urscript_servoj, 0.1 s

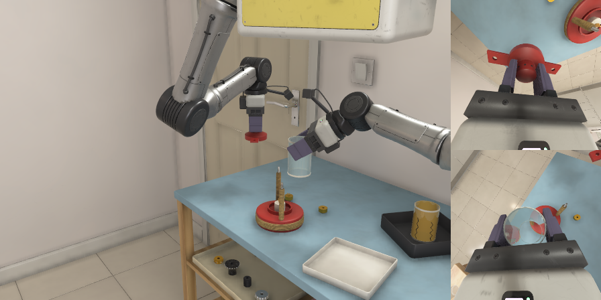R joints 13 12 -76 107 54 -57 132, 143 159 242, -37 73 -57, 89 45 0, 57. L joints -19 19 17 120 24 -105 124, 276 401 224, 0 0 -100, -78 -62 0, 32. Torso joints 667. Base. Camera -713 -417 598, 68 65 -33, 69 -73 -3
servoj([0.2273, 0.2160, -1.3217, 1.8732, 0.9482, -0.9900, 2.2962]) # right
rq_move(100) # right
servoj([-0.3264, 0.3310, 0.2885, 2.0888, 0.4118, -1.8275, 2.1638]) # left
rq_move(168) # left
set_torso([0.667])
set_base([0.000, 0.000, 0.0000])

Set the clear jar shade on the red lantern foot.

servoj([0.3058, 0.0757, -1.3433, 1.7134, 1.0380, -1.0262, 2.2250]) # right
rq_move(110) # right
servoj([-0.3268, 0.3309, 0.2894, 2.0893, 0.4132, -1.8282, 2.1636]) # left
rq_move(189) # left
set_base([0.000, 0.000, 0.0005])
